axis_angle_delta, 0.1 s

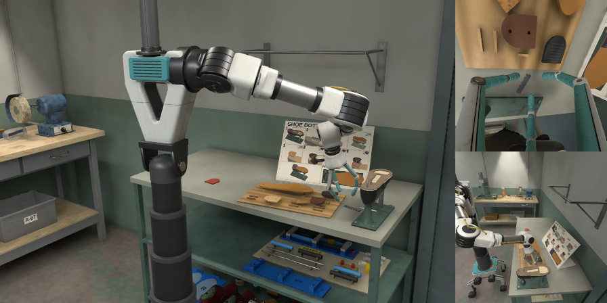R 570 -454 857, 31 -17 -94, 86 -37 35, 57, tips 0 -35 199, 31 18 200, -30 17 200. Base. Camera -1046 -798 1501, 85 45 -27, 46 -88 -3

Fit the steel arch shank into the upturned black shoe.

position: 0.1 -0.3 -0.3; rotation: 0.27 0.94 -0.22 2.2; gripper: 5.1; thumb: 0.0 0.5 0.0; index: -0.5 -0.3 0.0; middle: 0.5 -0.3 0.0
base: 0.0 0.0 0.0
